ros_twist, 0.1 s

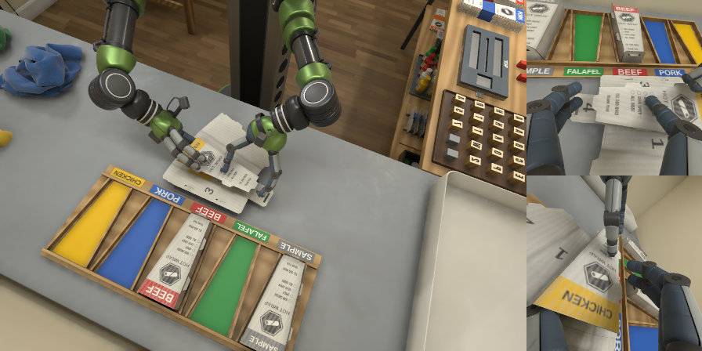R 516 284 83, 4 96 -28, 59 20 78, 63, tips 0 -54 145, 12 25 145, -12 26 145. L 489 393 80, 72 5 -69, 11 -99 5, 90, tips 0 54 146, 12 -53 147, -12 -53 147. Base. Camera 722 564 676, -40 -21 -89, -59 80 7

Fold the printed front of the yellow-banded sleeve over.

right_twist: {linear: {x: 0.000, y: 0.000, z: 0.000}, angular: {x: 0.00, y: 0.00, z: 0.00}}
right_gripper: {position: 0.062}
right_thumb: {thumb_x: 0.000, thumb_y: 0.000, thumb_z: 0.000}
right_index: {index_x: 0.000, index_y: -0.025, index_z: -0.003}
right_middle: {middle_x: 0.000, middle_y: -0.019, middle_z: -0.003}
left_twist: {linear: {x: 0.000, y: 0.000, z: 0.000}, angular: {x: 0.00, y: 0.00, z: 0.00}}
left_gripper: {position: 0.089}
left_thumb: {thumb_x: 0.000, thumb_y: 0.000, thumb_z: 0.000}
left_index: {index_x: 0.000, index_y: 0.000, index_z: 0.000}
left_middle: {middle_x: 0.000, middle_y: 0.000, middle_z: 0.000}
cmd_vel: {linear: {x: 0.000, y: 0.000}, angular: {z: 0.00}}
